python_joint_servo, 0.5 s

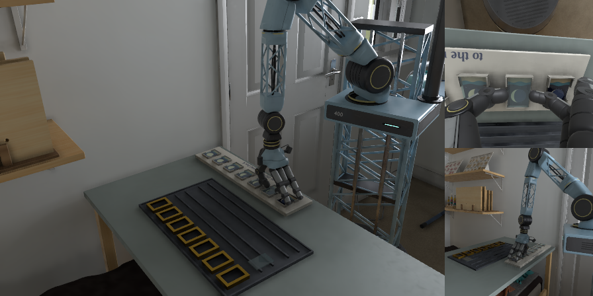R joints 31 41 6 135 11 3 -113, 462 -168 30, 4 7 -100, 25 96 7, 36, tips 0 -31 158, 30 116 164, 0 28 160, -30 116 164. Torso joints 577. Base. Camera 1634 593 882, -68 -59 -43, -64 77 -3
arm.servo_j([0.536, 0.723, 0.100, 2.360, 0.198, 0.056, -1.972])
arm.gripper.move(0.036)
arm.move_thumb(0.000, -0.031, 0.158)
arm.move_index(0.030, 0.116, 0.164)
arm.move_middle(0.000, 0.028, 0.160)
arm.move_ring(-0.030, 0.116, 0.164)
torso.move(0.577)
base.move(0.000, 0.000, 0.000)

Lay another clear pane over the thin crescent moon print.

arm.servo_j([0.482, 0.728, 0.057, 2.349, 0.204, 0.074, -1.954])
arm.gripper.move(0.032)
arm.move_thumb(0.000, -0.029, 0.157)
arm.move_index(0.030, 0.119, 0.161)
arm.move_middle(0.000, 0.027, 0.160)
base.move(0.000, 0.000, -0.001)
